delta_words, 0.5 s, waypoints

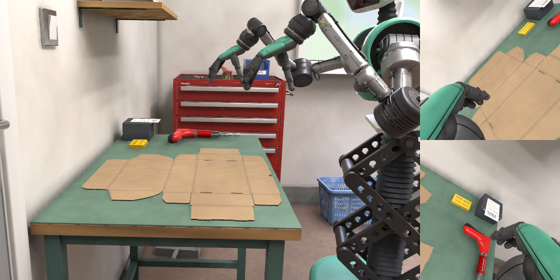R 65 117 1536, 0 100 0, -97 0 23, 96, tips 15 -12 123, 21 106 124, 4 106 125, -13 107 122, -28 104 102. L 164 97 1095, 0 100 0, 97 0 -23, 96, tips 15 12 123, 21 -106 124, 4 -106 125, -13 -107 122, -28 -104 102. Base. Camera 1152, 0 22 97, 100 -2 0

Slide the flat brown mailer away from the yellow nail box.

R right 0 L right 0 B482620494
